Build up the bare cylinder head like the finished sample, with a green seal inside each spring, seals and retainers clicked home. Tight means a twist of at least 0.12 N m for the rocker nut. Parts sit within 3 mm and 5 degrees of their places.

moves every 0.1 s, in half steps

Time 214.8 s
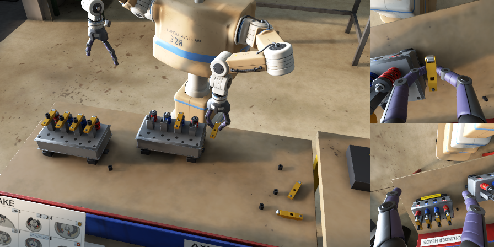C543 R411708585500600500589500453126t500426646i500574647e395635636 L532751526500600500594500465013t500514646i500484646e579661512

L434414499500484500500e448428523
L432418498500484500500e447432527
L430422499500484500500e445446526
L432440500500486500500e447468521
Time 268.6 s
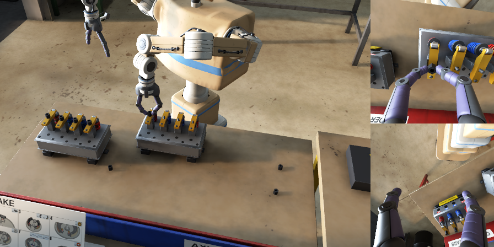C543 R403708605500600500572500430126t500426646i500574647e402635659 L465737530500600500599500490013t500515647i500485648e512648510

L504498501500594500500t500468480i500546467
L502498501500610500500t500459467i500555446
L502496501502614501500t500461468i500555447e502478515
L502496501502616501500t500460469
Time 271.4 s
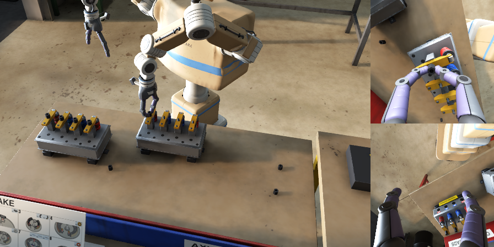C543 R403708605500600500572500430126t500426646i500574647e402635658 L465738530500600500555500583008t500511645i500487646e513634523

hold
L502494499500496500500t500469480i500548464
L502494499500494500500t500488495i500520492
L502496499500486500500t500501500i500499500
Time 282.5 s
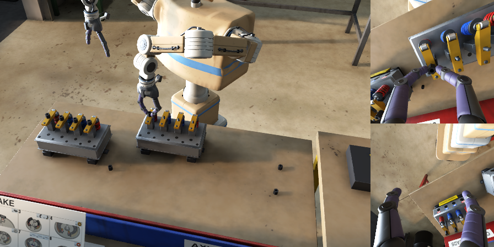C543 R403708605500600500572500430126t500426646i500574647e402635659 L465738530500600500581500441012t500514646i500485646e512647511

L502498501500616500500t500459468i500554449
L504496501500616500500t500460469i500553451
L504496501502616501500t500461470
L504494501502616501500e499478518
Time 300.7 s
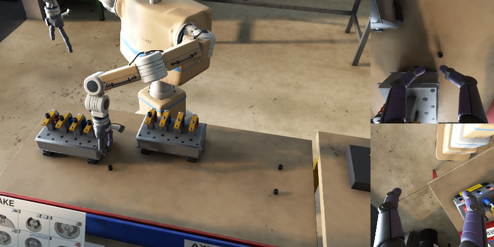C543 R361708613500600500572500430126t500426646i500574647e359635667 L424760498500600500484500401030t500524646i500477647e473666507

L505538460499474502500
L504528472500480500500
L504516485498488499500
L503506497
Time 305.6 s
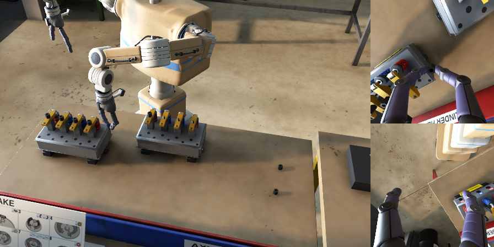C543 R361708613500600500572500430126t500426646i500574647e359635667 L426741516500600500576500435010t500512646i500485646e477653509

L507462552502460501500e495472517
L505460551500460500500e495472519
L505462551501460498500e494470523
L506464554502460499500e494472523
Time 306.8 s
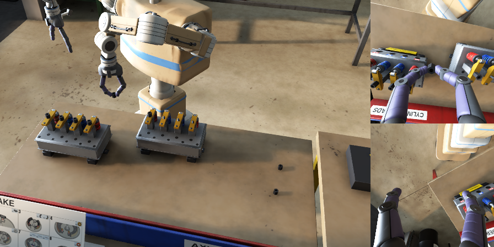C543 R360708613500600500572500430126t500426646i500574647e359635667 L428725545500600499600500501010t500512646i500485646e474639520

L504498501502500501500
hold
hold
hold
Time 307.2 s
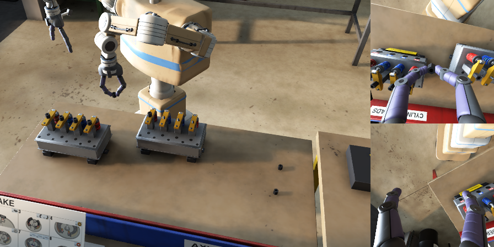C543 R361708613500600500572500430126t500426646i500574647e359635667 L428725545500600500600500501010t500512646i500485646e475640520

B500501504
B499504515
B498509530
B497514546
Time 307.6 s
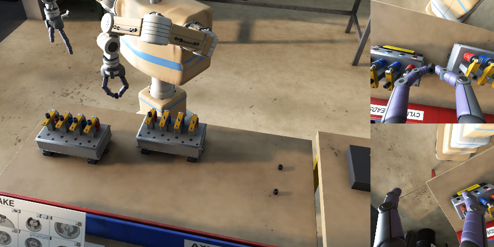C543 R361708610500600500574500432126t500426646i500574647e359635660 L431725543500600500600500504010t500512646i500485646e481640519

B496518557
B495520566
B495522572
B495522571
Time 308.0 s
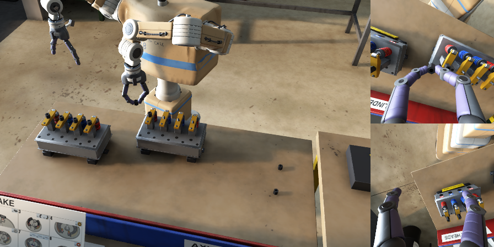C543 R374708583500600500586500449126t500426646i500574647e360635634 L455725532500600500597500524010t500512646i500485646e506640518

B495520566
B495518560
B496515549
B498511534
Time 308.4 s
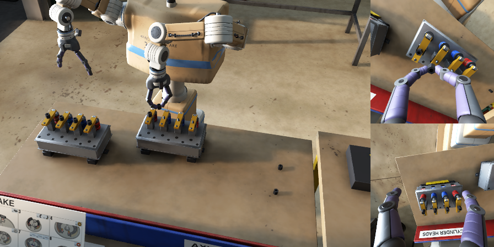C543 R388708563500600500593500464126t500426646i500574647e365635611 L477725527499600500591500540010t500512646i500485646e530640522

R499498502 B499505517
hold
hold
hold
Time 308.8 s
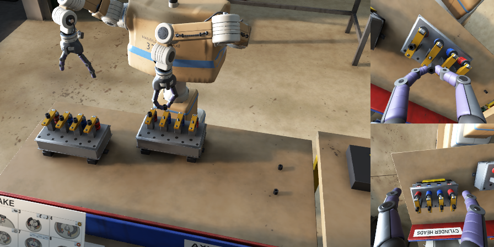C543 R391708559500600500594500467126t500426646i500574647e367635607 L481725526500600500590500543010t500512646i500485646e534640523

hold
hold
L502504501500498500500
L499510502500494500500
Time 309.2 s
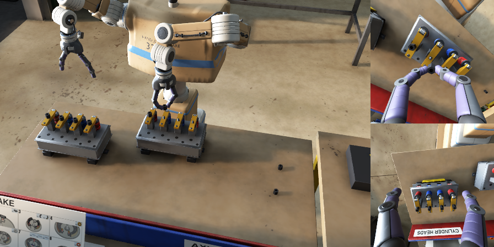C543 R391708559500600500594500467126t500426646i500574647e367635607 L481726526500600500590500544010t500512646i500485646e533640523

L497518503500490500500
L497526503500486500500
L499528502500486500500
L502522501499488502500
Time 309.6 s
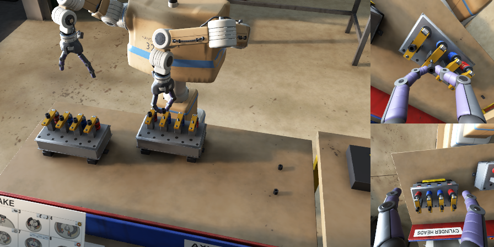C543 R391708559500600500594500467126t500426646i500574647e367635607 L480731526500600500586500551010t500512646i500485646e531644521

L502512501
L502504501500496500500
hold
L503498503
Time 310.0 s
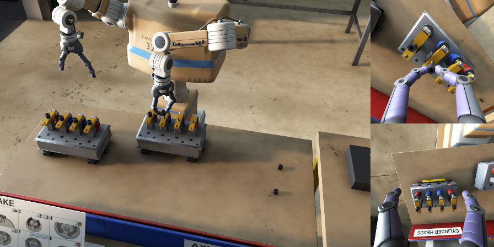C543 R391708559500600500594500467126t500426646i500574647e367635607 L480733526500600500584500554010t500512646i500485646e531645521

hold
hold
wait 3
L503500503
L503506503
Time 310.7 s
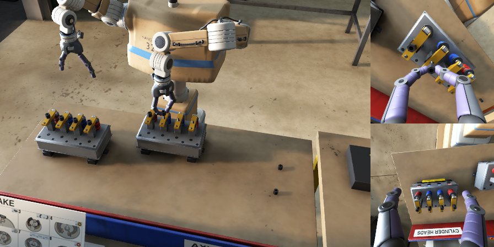C543 R391708559500600500594500467126t500426646i500574647e367635607 L480733526500600500584500554010t500512646i500485646e531645520

L503510503
L503512503
L503512503
L502510501
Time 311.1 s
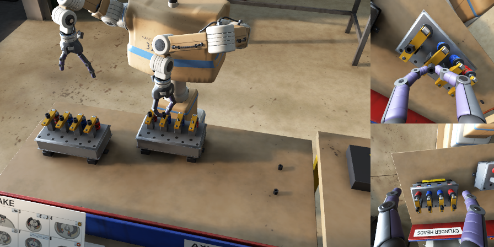C543 R391708559500600500594500467126t500426646i500574647e367635607 L480736527500600500584500554010t500512646i500485646e530647520

L502504501
hold
hold
L504498501500520500500t500475487i500537477
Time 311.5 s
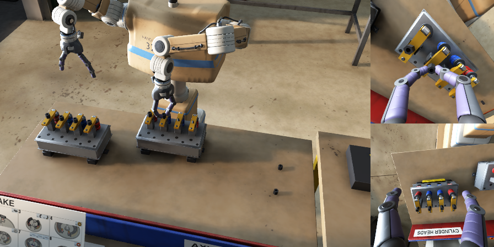C543 R391708559500600500594500467126t500426646i500574647e367635607 L480737527500600500584500554010t500512646i500486646e530648519

L502498501500544500500t500463474i500551456
L502498501500574500500t500459468i500554448e498486508
L502498501499600502500
L502496501498614501500t500460469
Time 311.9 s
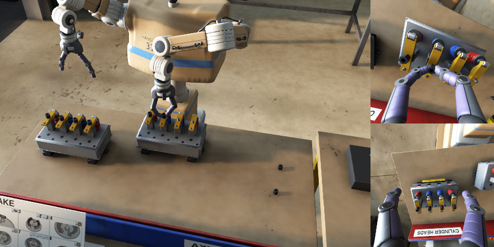C543 R391708559500600500594500467126t500426646i500574647e367635607 L480737526500600500600500507008t500511645i500486646e530645521

L502496501498614499500e494480513
L500496500500616500500
L500496500500614500500
L502496501500614500500e494482515
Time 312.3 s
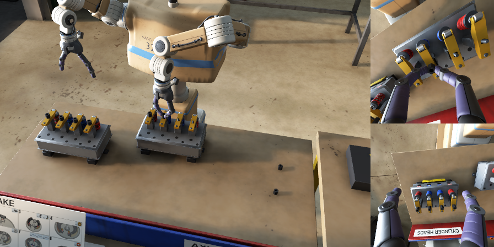C543 R391708559500600500594500467126t500426646i500574647e367635607 L479737526500600500579500439008t500511645i500486646e529642523

L501496502500616500500
L501496502500616500500
L501496502499614502500
L501496502499616502500e491480518
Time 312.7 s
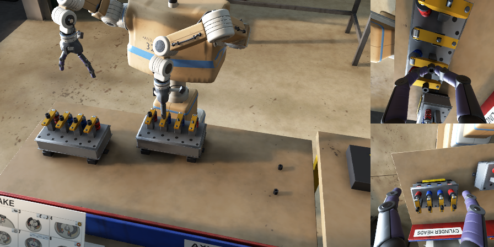C543 R391708559500600500594500467126t500426646i500574647e367635607 L479737526500600501498501400008t500511645i500486646e528638526

L501496502498616501500
L501496502498616499500
L503496503500618500500
L503496503500616500500e491484518
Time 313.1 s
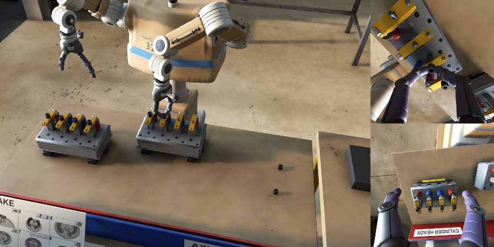C543 R391708559500600500594500467126t500426646i500574647e367635607 L479737526500600500431500428008t500511645i500486646e526634530

L503496503499614502500
L503496503499616502500
L503496503499616502500e496496505
L504496501500616500500
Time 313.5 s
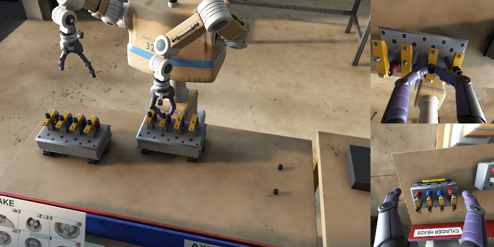C543 R391708559500600500594500467126t500426646i500574647e367635607 L479737527500600500401500512008t500511645i500486646e525632533

L504496501500616500500e500502500
L504496501499616502500
L504496501499614502500e503502497
L504496501499616502500
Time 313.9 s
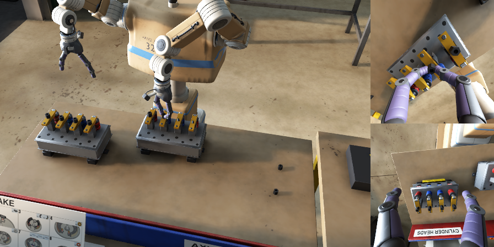C543 R391708559500600500594500467126t500426646i500574647e367635607 L479737527500600500444500583008t500511645i500486646e525631533

L504496501499614502500e501502496
L504496501500612500500
L504496499500604500500
L504496501500566500500
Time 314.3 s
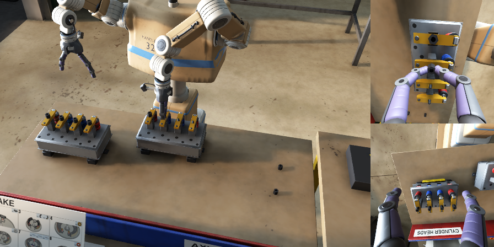C543 R391708559500600500594500467126t500426646i500574647e367635607 L480737527500600500520500598008t500511645i500486646e525631534

L502496501
hold
hold
Lt500477488i500535480
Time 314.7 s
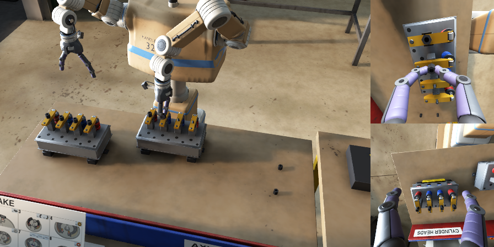C543 R391708559500600500594500467126t500426646i500574647e367635607 L480737527500600500530500595008t500511645i500486646e524630535

L502496501500494500500t500499500i500501500
L502496501500486500500t500502500i500498500
L503498503500474500500t500503500i500496500
L501498502499444502500t500506499i500495500
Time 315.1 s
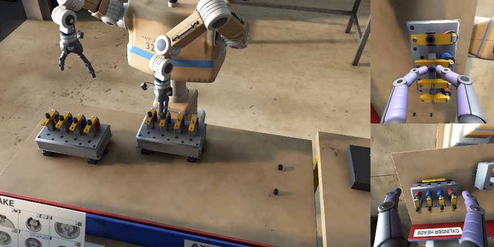C543 R391708559500600500594500467126t500426646i500574647e367635607 L479737527500600500515500599016t500515646i500483646e525631534

L501498502500412500500t500507500i500495500
L503498503500396500500t500505500i500498500
L501498502500390500500
L501498502500392500500
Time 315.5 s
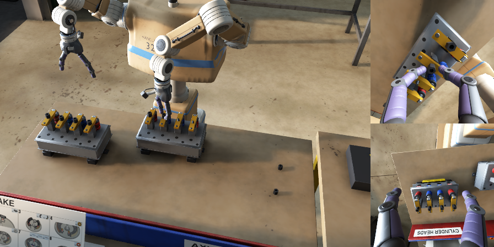C543 R391708559500600500594500467126t500426646i500574647e367635607 L479737527500600500452500588025t500521646i500480646e526634530

L502498501500390500500
L502498501500388500500
L502498501500390500500
L502498501500390500500e501516488
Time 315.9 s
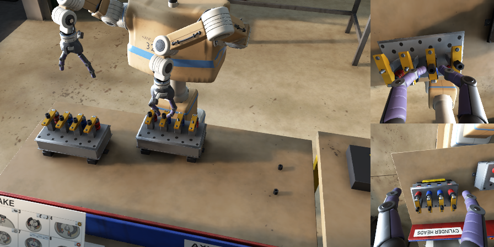C543 R391708559500600500594500467126t500426646i500574647e367635607 L479737527500600500402500518025t500521646i500480646e528637527

L502498501500390500500
L502498501500390500500
L502498501500390500500
L502498501500388500500
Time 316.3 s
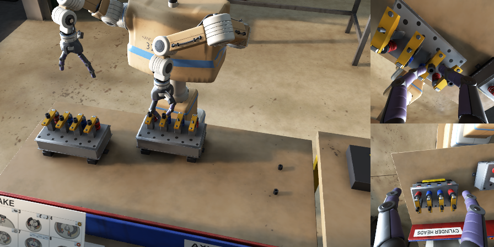C543 R391708559500600500594500467126t500426646i500574647e367635607 L479737526500600500419500442025t500521646i500480646e529641524

L504498501500390500500e501516490
L504498501500392500500
L504498501500390500500
L504498501500390500500
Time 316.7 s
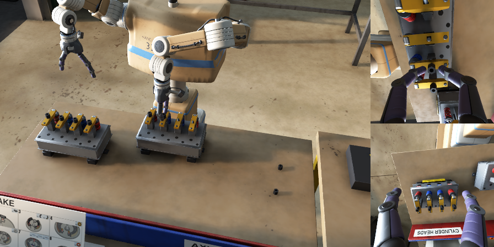C543 R391708559500600500594500467126t500426646i500574647e367635607 L479737526500600500485500401025t500521646i500480646e529645521

L504498499500392500500e500516492
L504498501500392500500
L504498501500392500500
L503498503502390501500e501502498
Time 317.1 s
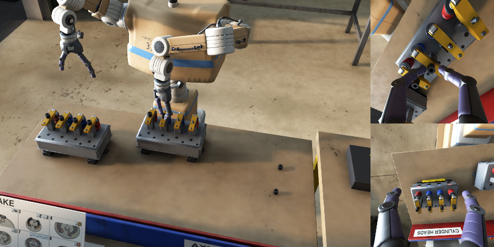C543 R391708559500600500594500467126t500426646i500574647e367635607 L479737526500600500551500414025t500521646i500480646e530648519

L503498503502388501500
L505496504500392500500e501504498
L506498502500392500500e499498502
L504498501500392500500
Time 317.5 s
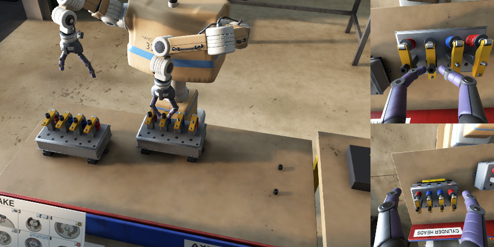C543 R391708559500600500594500467126t500426646i500574647e367635607 L480737526500600500597500477025t500521646i500480646e530648519

L503498503500398500500
L503498503500434500500e499508498
L504498501500474500500
hold
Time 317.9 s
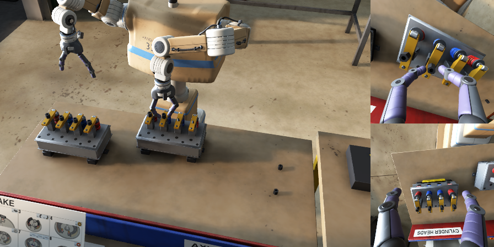C543 R391708559500600500594500467126t500426646i500574647e367635607 L480737526500600500597500526025t500521646i500480646e530649519

hold
L502498501500504500500t500496500i500504500
L502498501500506500500
L501496502499512502500t500496500i500504500
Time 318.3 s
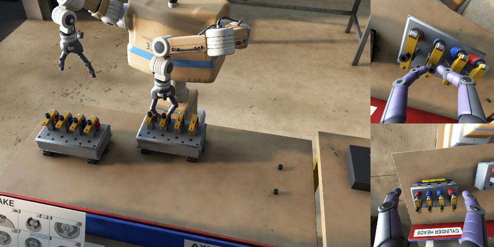C543 R391708559500600500594500467126t500426646i500574647e367635607 L480737526500600500597500523018t500518646i500483646e530649519

L503496503499526502500t500496500i500504500
L504498501500560500500t500496500i500504500
L502498501500594500500t500496500i500499500
L502498501500612500500t500501500i500501499e495480511
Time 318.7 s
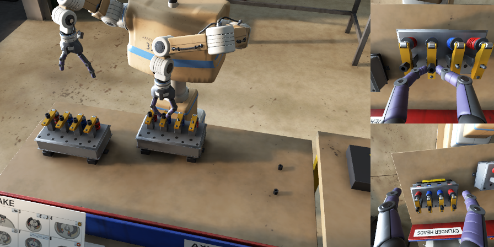C543 R391708559500600500594500467126t500426646i500574647e367635607 L480737526500600500596500473015t500515646i500483647e530648520

L502498501500616500500t500484492i500526487
L501498502498614501500t500468481i500547468
L501498502499616502500t500459469i500556448
L505498504500618500500t500461470i500553451e494482515
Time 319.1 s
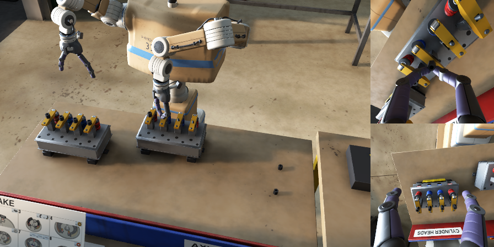C543 R390709559500600500594500467126t500426646i500574647e367635607 L477737525498600500544501410001t500508643i500491644e529644522

L512498508499618498500t500463471i500551452
L525498509497614495500t500472478i500544456
L525498509499616498500t500474480i500545456
L526500505499614496500t500515508i500498504e492484514
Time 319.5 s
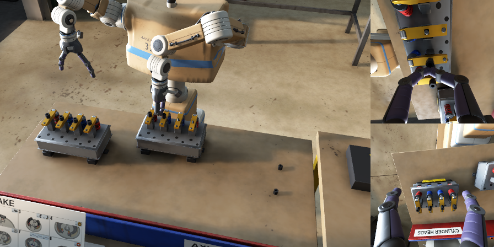C543 R390708560500600500594500467126t500426646i500574647e367634607 L476737527498600500463499407000t500500638i500495644e528640525

L525502501499616496500i500499504e491482516
L524502494499614496500i500500502e489484516
L522504489499612498500t500490496i500519489e489486516
L517504484496612499500t500468481i500538468
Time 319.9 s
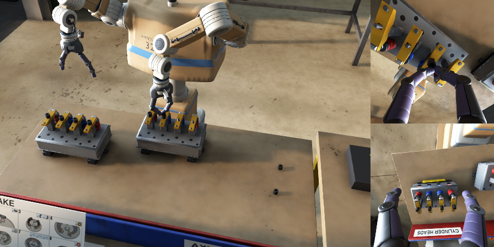C543 R391708560500600500594500467126t500426646i500574647e367634606 L478737529499600502410500456000t500511645i500499644e527636528

L512502480496610501500t500459468i500547448
L508500479496572501500t500463471i500545451
hold
hold
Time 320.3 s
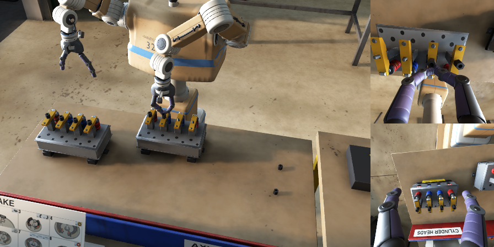C543 R391708560500600500594500467126t500426646i500574647e367635606 L479737530500600502400500508000t500508644i500500643e526634530

L501500498500500500500t500463470
hold
hold
hold
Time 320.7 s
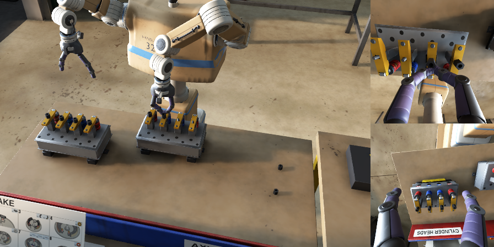C543 R391708559500600500594500467126t500426646i500574647e367635607 L479737530500600503400500509000t500508644i500500643e526634530

hold
L501498502500500500500
hold
hold
